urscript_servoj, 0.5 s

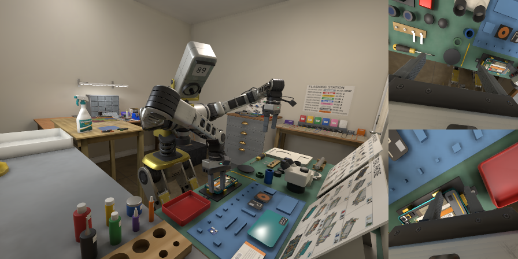R joints 114 31 -125 127 -96 64 -68, 358 -120 39, 17 -5 -98, -31 -95 0, 46. L joints 124 49 -100 99 -66 102 -129, 419 228 257, 0 0 -100, 0 -100 0, 110. Torso joints 336. Base. Camera 707 -707 430, -63 75 -22, 76 65 6
servoj([1.9940, 0.5387, -2.1747, 2.2129, -1.6721, 1.1183, -1.1939]) # right
rq_move(149) # right
servoj([2.1607, 0.8515, -1.7513, 1.7257, -1.1467, 1.7750, -2.2572]) # left
rq_move(0) # left
set_torso([0.336])
set_base([0.000, 0.000, 0.0000])

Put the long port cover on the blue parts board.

servoj([1.9984, 0.5434, -2.1722, 2.2129, -1.6662, 1.1200, -1.2086]) # right
rq_move(205) # right
set_base([0.000, 0.000, -0.0003])
